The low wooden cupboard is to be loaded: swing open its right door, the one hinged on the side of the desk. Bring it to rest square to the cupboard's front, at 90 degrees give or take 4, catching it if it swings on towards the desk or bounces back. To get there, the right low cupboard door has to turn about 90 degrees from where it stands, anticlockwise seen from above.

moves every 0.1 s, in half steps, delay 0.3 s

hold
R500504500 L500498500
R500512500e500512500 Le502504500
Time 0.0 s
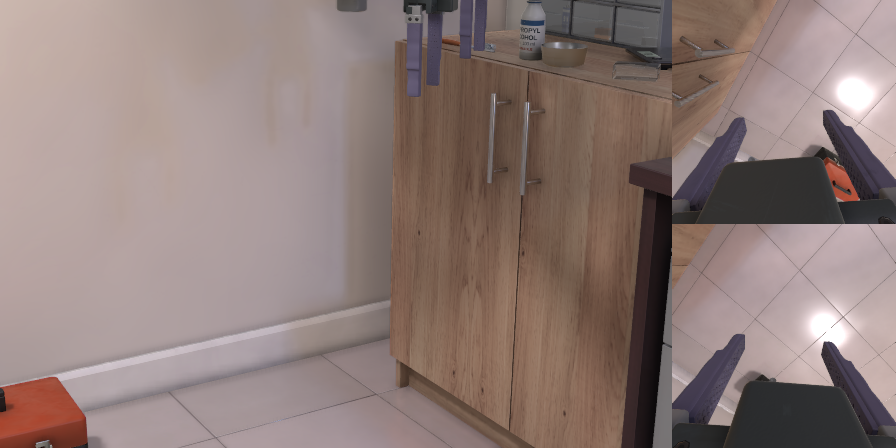C518 R534572627500600500464500407080e482518610 L560571706500600500464500407080e569517761

R500522500e500522500 Le502510498
R500528500e500530500 Le502516498
R500528500e500530500 Le502514496
R500526500e500526500 L500500500e502514498
R500516500e500518500 L500502500
hold
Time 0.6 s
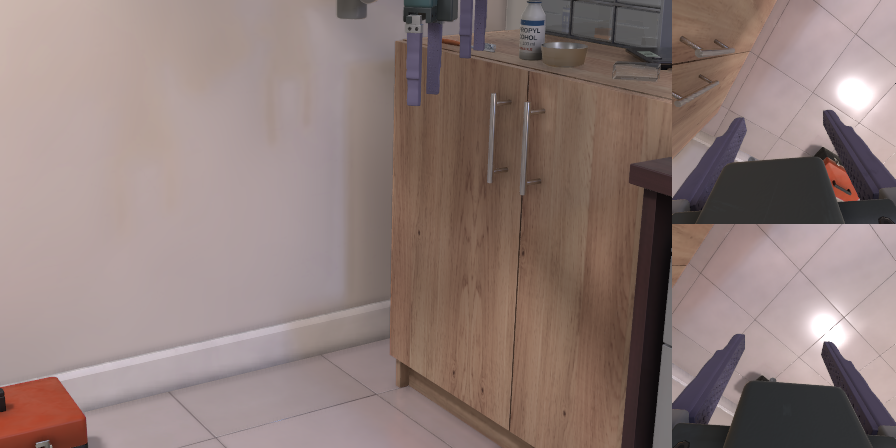C518 R534576627500600500464500407080e481524610 L560571706500600500464500407080e569520760

hold
hold
hold
R507506511500498498468 L510494495498500496500
R514514525501494494500 L523488492495500490500
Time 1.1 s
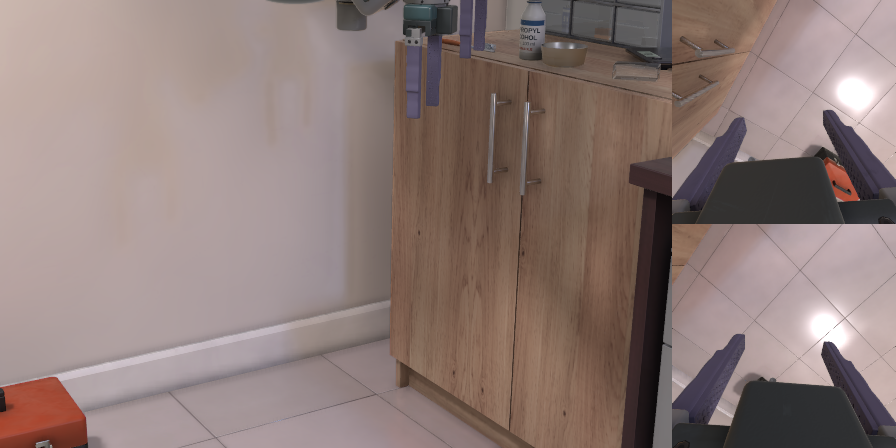C518 R534579627500600500464500407080e482526610 L560571706500600500464500407080e569521760

R528526551501486488500 L535480487493500483500
R538538572501482484500 L541476486494500479500
R546544590502478480500 L546470482492500477500
R552544599502476478500 L548468482490500477500
R553544603502474476500 L546466482490500477500
R551544603502474476500 L544466484492500479500
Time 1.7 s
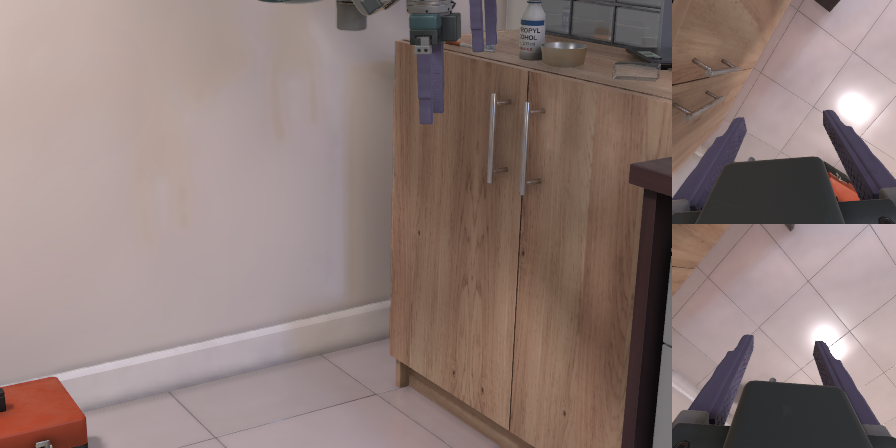C518 R541586641510599501475503403049e487532612 L568566703514599495464500407080e569517760

R549540605502474476500 L535470485494500481500
R551538607502474474500 L527476488495500486500
R549536609500474474500e544540550 L516486495497500492500
R547534608500474474500 L506494499
R549532611502472474500
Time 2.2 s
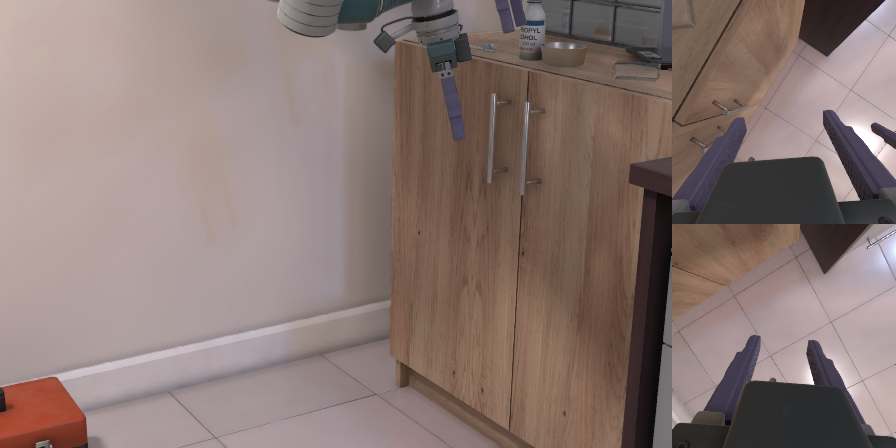C518 R554597667529595507499507400048e499544622 L578558699530595489464500407080e570514759

R549530611502472474500
R547528608502472474500
R549528611502472474500
R551528611500474476500e530520575
R551526607500476478500e531514579
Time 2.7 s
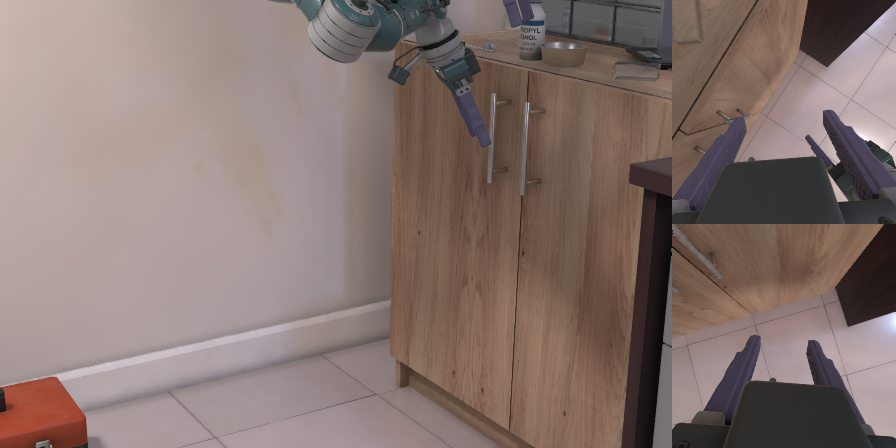C518 R566605695547587517524506403048e509553638 L579558699532594488464500407080e570513760

R556524595502480480500e529506579
R557526579501484486500
R555524557
R551522539500498496500
R540516520500500498500
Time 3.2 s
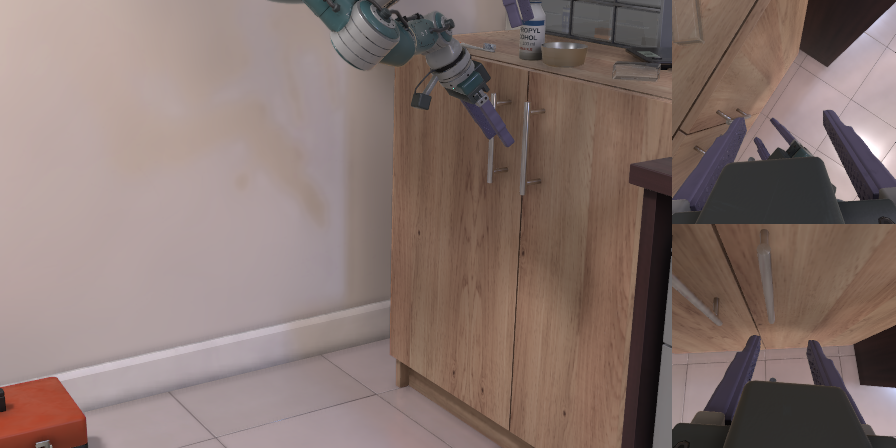C518 R578611719556578527542501409048e516556658 L579558699532594488464500407080e570513760

R529512509
R516506501
hold
R500502498
hold
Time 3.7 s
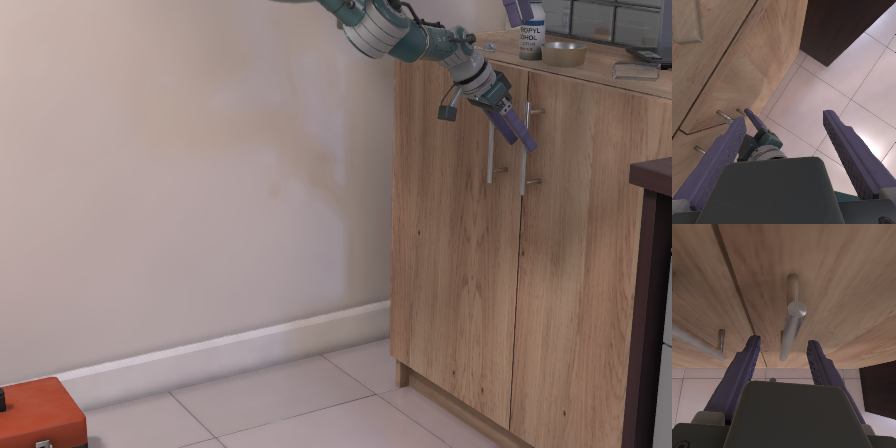C518 R588615728558577529545500410048e519554669 L579558699532594488464500407080e570513760

hold
R510504503500500500460
R518508506500500500460
R517508508500500500460
R512506505
R506502503500502500460
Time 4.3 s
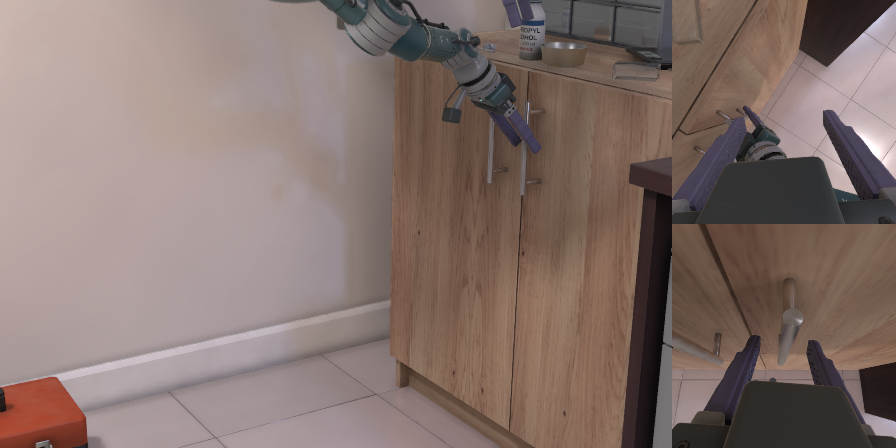C518 R590616728558577529544500410048e520553672 L579558699531594488464500407080e570513760

R504500500
hold
hold
hold
R498500498
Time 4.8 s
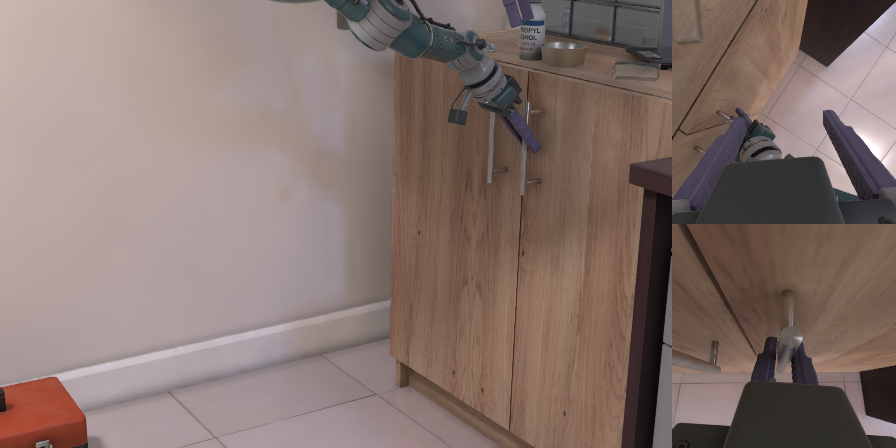C518 R591617729558577528544500410012e520553674 L579558699531594488464500407080e570513760

R493502493500498500500
R483502488500496502500
R468502475498492504500
R453502462497488506500
R437504442495486508500
R428504429495484510500e481498400
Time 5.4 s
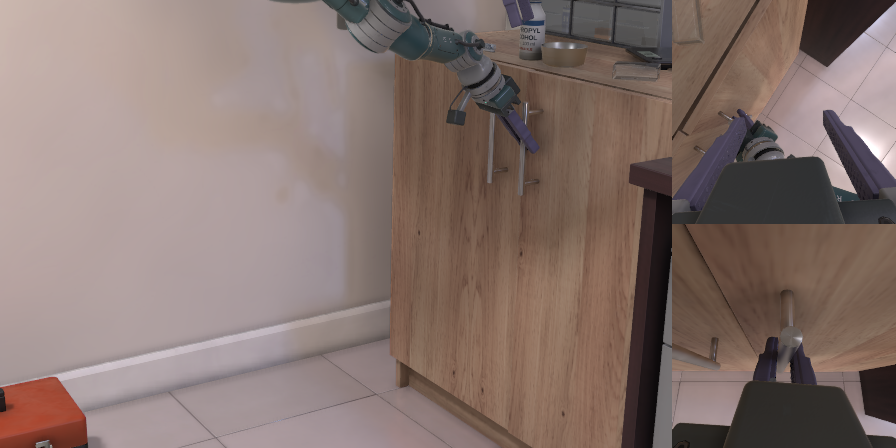C518 R588617727557577529546500411012e519554669 L579558699532594488464500407080e570513760

R425504415493480511500
R428504409493480511500
R432504402491480511500
R437504398491480511500
R445504393491480511500
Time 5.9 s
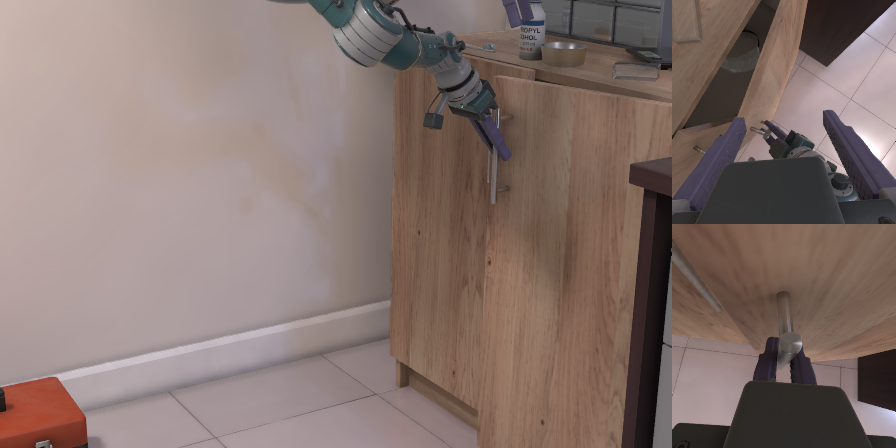C518 R570617709546582534560500420012e513554643 L579558699531594488464500407080e570513760

R449504389491480511500
R458506386489482511500
R466506385489482509500e470442449
R474506385489482509500
R480506388489484509500
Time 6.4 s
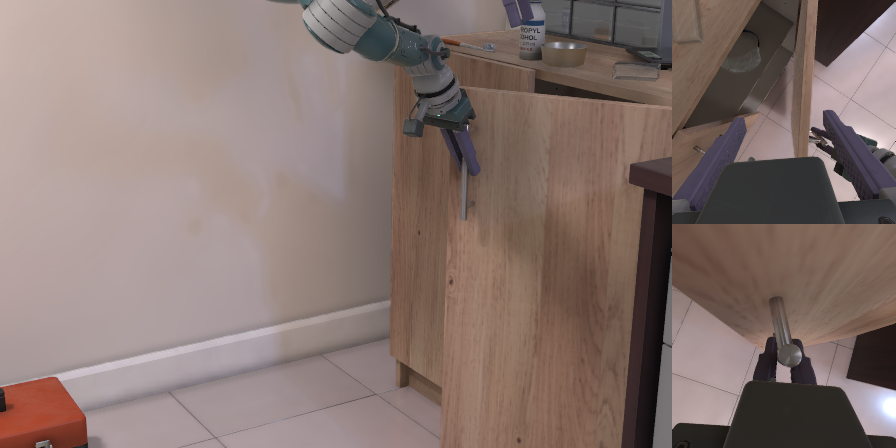C518 R556618682533587536574500432012e502542623 L579558699531594488464500407080e570513760

R488506403489486507500
R495504421492488505500
R500504450494492503500
R503504468496496504514
R503504484496498502500
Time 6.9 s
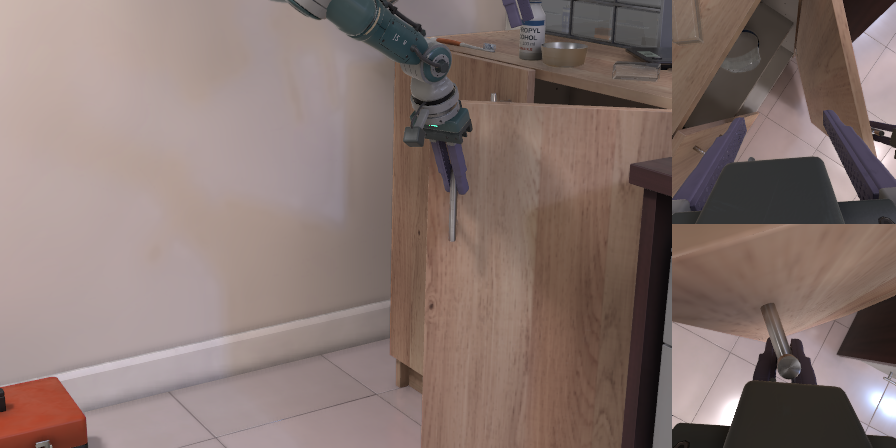C518 R550618658523591535583500444012e495533615 L579558699531594488464500407080e570513760

R505504490
R504504496
hold
hold
hold
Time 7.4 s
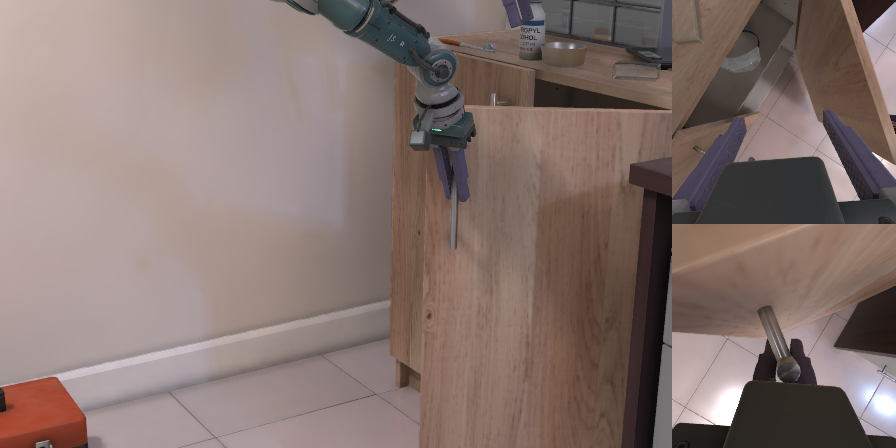C518 R550618653522592533584500445025e495532615 L579558699532594488464500407080e570513760

hold
hold
R495498492
R485496483500502500500
R468490473500510502500
R448486473500520502500
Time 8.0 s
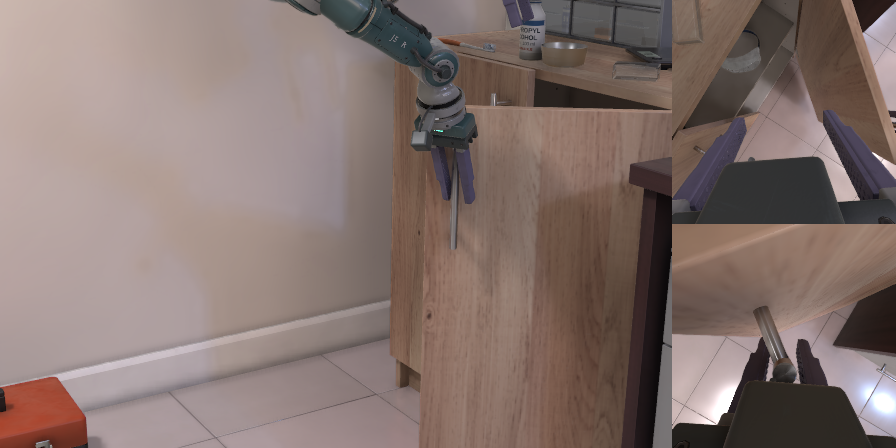C518 R550618652522592533584500445026e495532615 L579558699532594488464500407080e570513760

R428484496500530500500
R417484531500534500500
R428482568502536502500
R450478590502538502500
R479474601500538500500
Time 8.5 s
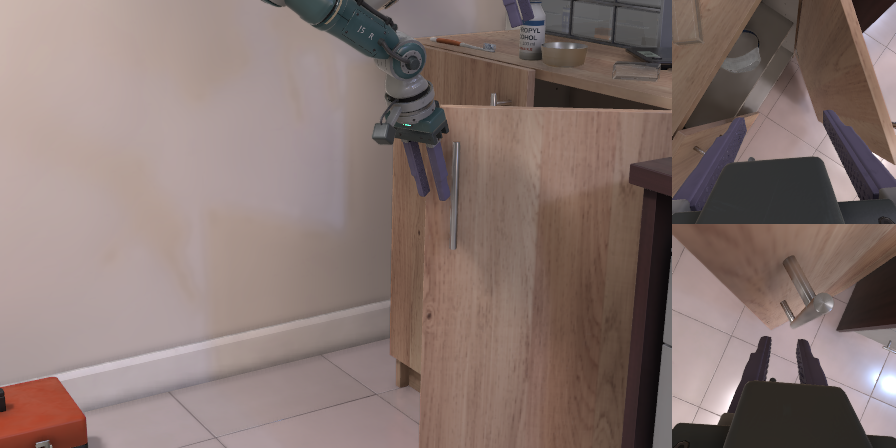C518 R534614652528592527570500429026e480529610 L579558699531594488464500407080e570513760

R503470603500538498500
R528470593500538498500
R548472576502540500500e594552550
R568478546502536500500
R581482517500532500500
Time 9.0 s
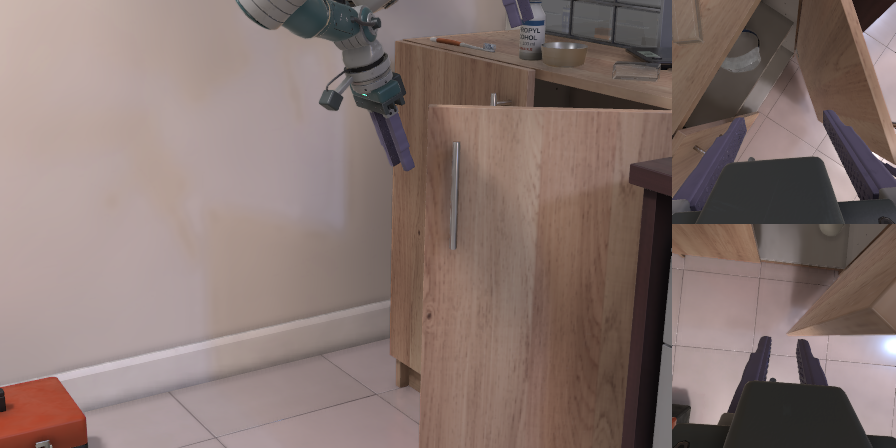C518 R532608674535592518546500411026e487540615 L579558699531594488464500407080e570513760

R569488488500524500500
R553494470500516500500
R530500458500510500500
R512500455500508500500
R500500450500510500500
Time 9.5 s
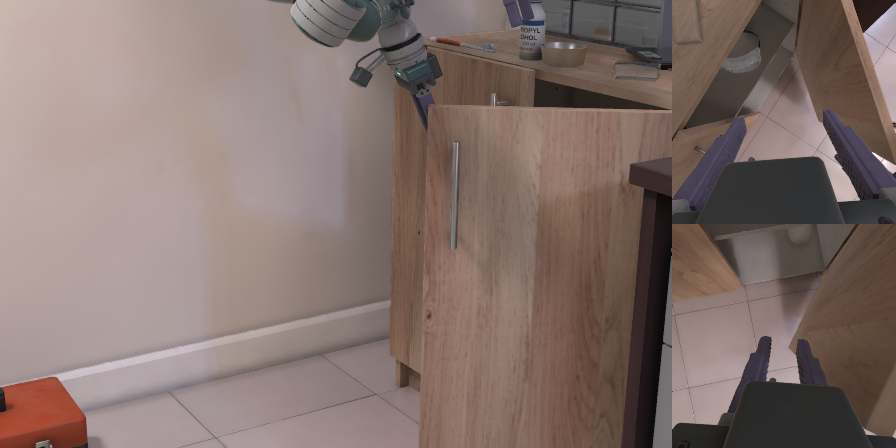C518 R548604678538592509523500403026e501543623 L579558699532594488464500407080e570513760

R497500440500512500500
R494500429500514500500
R493500419500516500500
R496500413500518500500
R498500411500520500500
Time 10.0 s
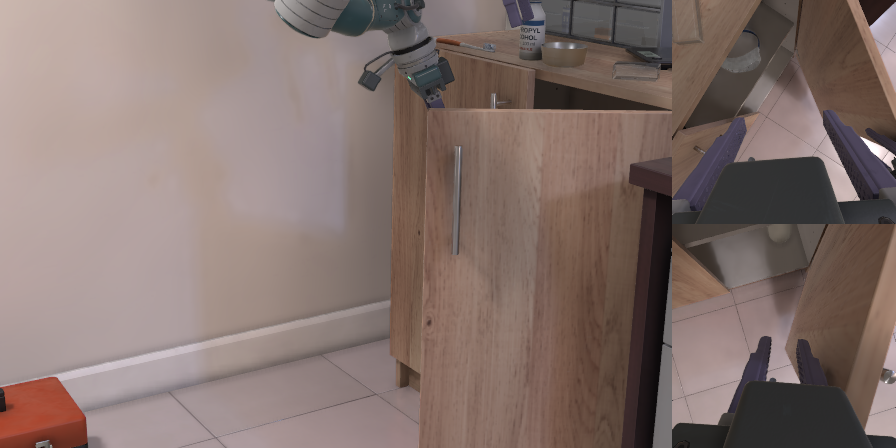C518 R549604662538592505512500401026e493539617 L579558699531594488464500407080e570513760

R504500414500520500500
R505502416498520500500e471474485
R511500419498520500500
R513500423500518500500
R514500429500518500500
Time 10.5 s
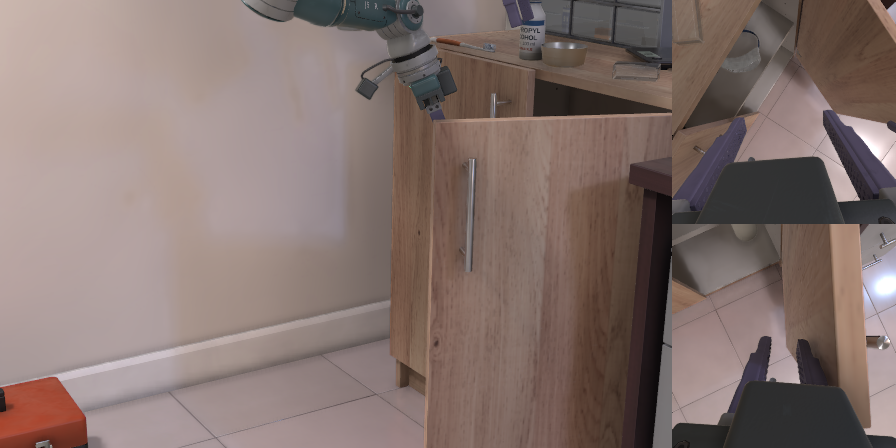C518 R549604640539592498495500400026e483533612 L579558699531594488464500407080e570513760

R514500433500516498500
R515498439498516498500
R517500443498514500500
R516500451500512500500
R516500457500512500500
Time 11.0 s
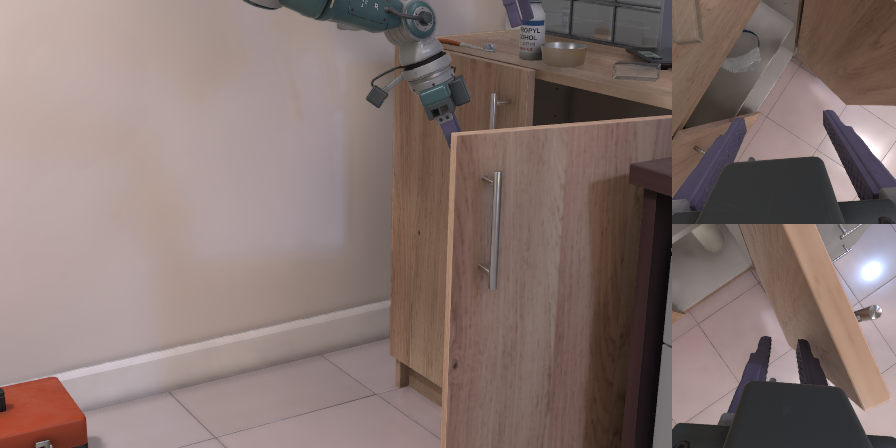C518 R553604624539592493482500402026e480530611 L579558699531594488464500407080e570513760

R515498461500510500500
R515500465500510500500
R513500469500508500500
R510500475498506500500
R508500483498504500500
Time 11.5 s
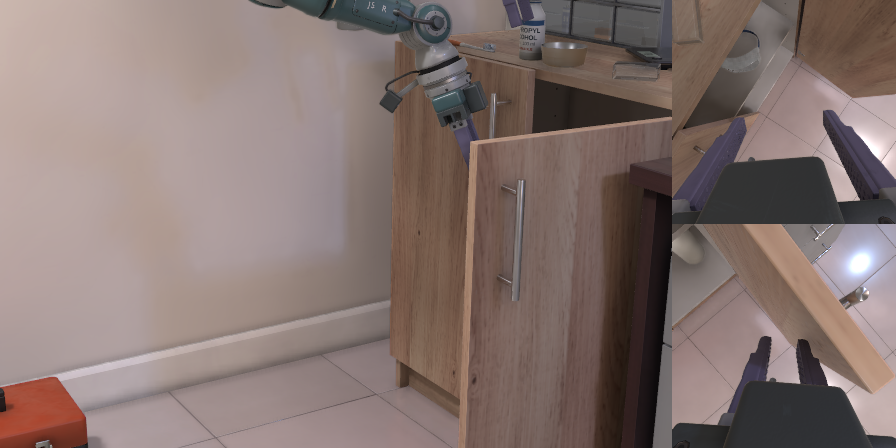C518 R557604614538592490472501404026e483530611 L579558699532594488464500407080e570513760

R507500487500504500500
R505500490500504500500
R503500492
R502500496
hold
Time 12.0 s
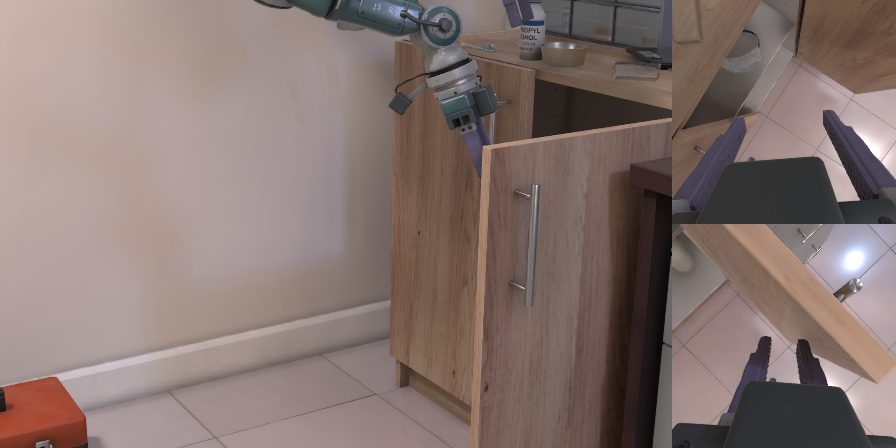C518 R559604609537592488468500405026e484530611 L579558699532594488464500407080e570513760

hold
hold
R493498509
R484494523500500500540
R466484539500500500540
R453476554500500500540
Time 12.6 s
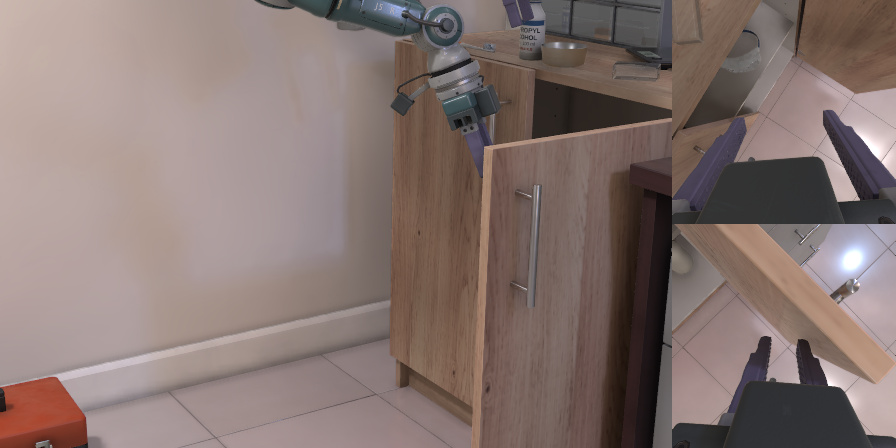C518 R559604609537592487468500405026e484530611 L579558699531594488464500407080e570513760

R445466557500500500540
R445462551500500500540
R455466536502500500540
R470478523502500502535
R485490511
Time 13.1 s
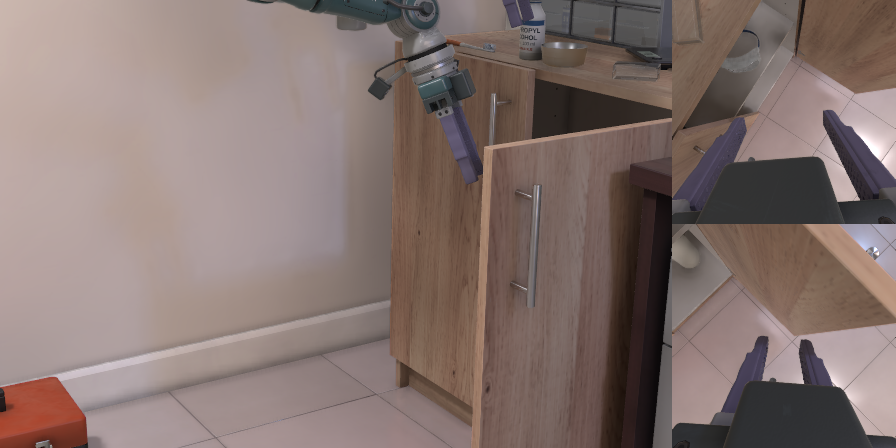C518 R549598620538592487468500405041e475527610 L579558699531594488464500407080e570513760

hold
hold
hold
hold
hold
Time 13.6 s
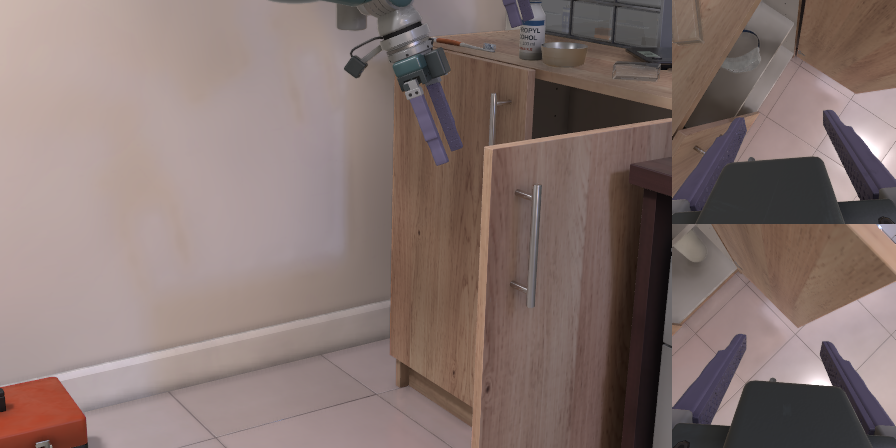C518 R543594624537592487468500405080e472525609 L579558699531594488464500407080e570513760

hold
hold
hold
hold
hold
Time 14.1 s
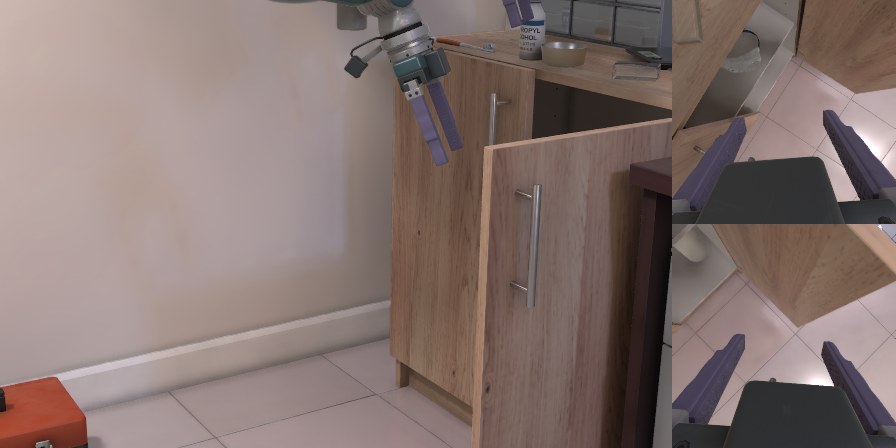C518 R543594624537592488468500405080e472525609 L579558699532594488464500407080e570513760

hold
hold
hold
hold
hold
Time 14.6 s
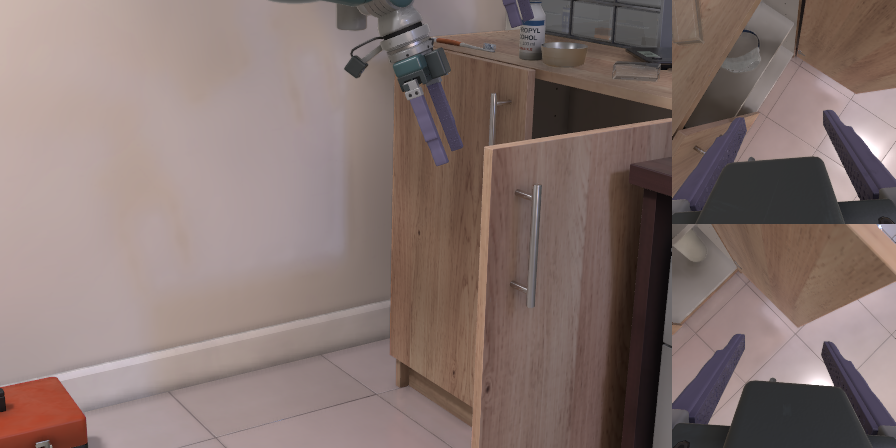C518 R543594624537592488468500405080e472525609 L579558699532594488464500407080e570513760

done
